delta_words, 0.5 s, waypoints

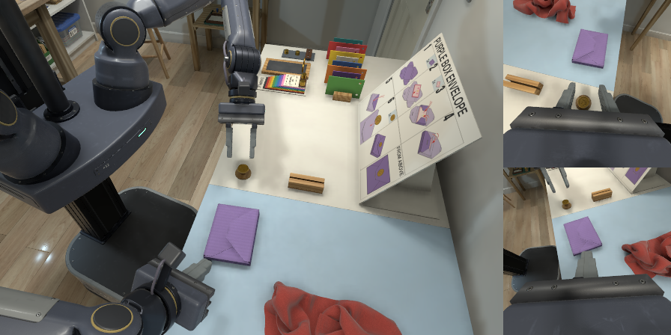R -80 533 232, 34 64 69, 89 0 -45, 0. L -22 559 539, -3 71 -71, -100 0 4, 44. Base. Camera 650, 1 75 66, 100 -1 0

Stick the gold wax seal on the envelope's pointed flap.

R left 1 up 3 near 2 cw 1 L right 3 down 8 away 54 ccw 4 B500500500
